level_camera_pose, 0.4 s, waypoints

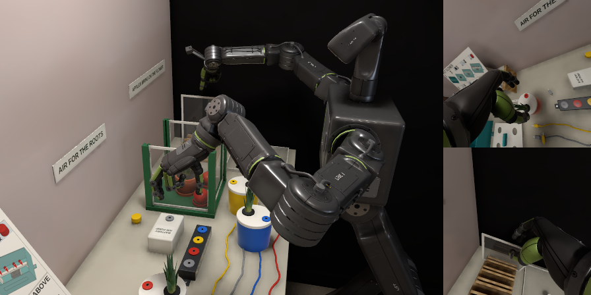R -69 526 1660, -30 93 22, 25 -14 96, 24, tips 15 27 124, 24 67 125, 7 67 125, -10 40 66, -22 39 59. L -87 507 787, 1 100 -1, 99 -1 15, 73, tips 15 -3 124, 24 -91 125, 6 -91 125, -10 -40 66, -22 -40 59. Base. Camera 835, 1 44 90, 100 -2 0
R483631665470593522525486596024t500500500i500500500m500500500r500500500l500500500 L478627447501600499599499515073t500500500i500500500m500500500r500500500l500500500 B500500500

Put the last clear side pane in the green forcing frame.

R484637672470593522525486596024t500499500l501500500 Li500501500m500501500r500500499
